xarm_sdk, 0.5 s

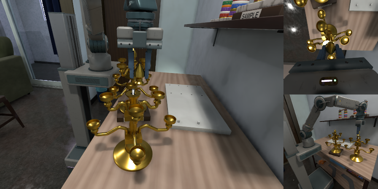R 391 -508 314, 0 0 -100, 99 10 0, 31. Base. Camera 439 -885 439, -9 89 -45, 99 12 3
arm.set_servo_cartesian([391.2, -507.9, 314.0, 179.8, 0.1, 95.8])
arm.set_gripper_position(239)
base.move(0.0, 0.0, 0.0)

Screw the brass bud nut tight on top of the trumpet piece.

arm.set_servo_cartesian([377.7, -521.9, 313.6, 180.0, 0.3, 95.9])
arm.set_gripper_position(0)
